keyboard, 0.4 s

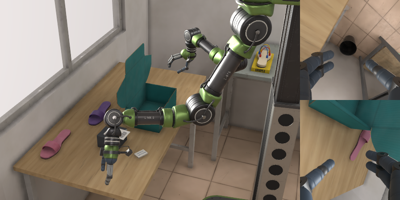R 143 1059 2137, -66 75 2, -75 -65 -12, 58, tips 0 -38 145, 12 37 146, -12 37 146. L -178 1074 1212, -20 98 0, 17 4 -98, 59, tips 0 38 145, 12 -38 146, -12 -38 146. Base. Camera 1255, 0 51 86, 100 0 0

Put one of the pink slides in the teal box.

R> z2 L> a13 r10 s12 k1 e3
